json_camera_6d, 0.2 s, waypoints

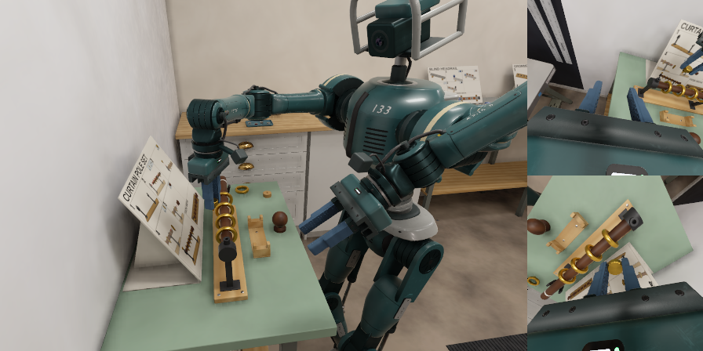R -120 60 766, 0 90 44, -32 42 -85, 24. L 82 104 554, -80 58 15, -17 -45 88, 46. Base. Camera 605, -1 -90 -43
{"right": {"position": [-0.120, 0.060, 0.766], "rotation": [0.947, 0.139, -0.288, -0.320, 0.422, -0.848], "gripper": 0.024}, "left": {"position": [0.082, 0.104, 0.554], "rotation": [-0.578, -0.678, -0.455, -0.166, -0.448, 0.879], "gripper": 0.046}, "base": [0.000, 0.000, 0.000]}

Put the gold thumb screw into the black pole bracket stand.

{"right": {"position": [-0.120, 0.059, 0.766], "rotation": [0.947, 0.140, -0.288, -0.321, 0.420, -0.849], "gripper": 0.016}, "left": {"position": [0.082, 0.104, 0.554], "rotation": [-0.578, -0.678, -0.454, -0.166, -0.447, 0.879], "gripper": 0.046}, "base": [0.002, 0.003, 0.087]}
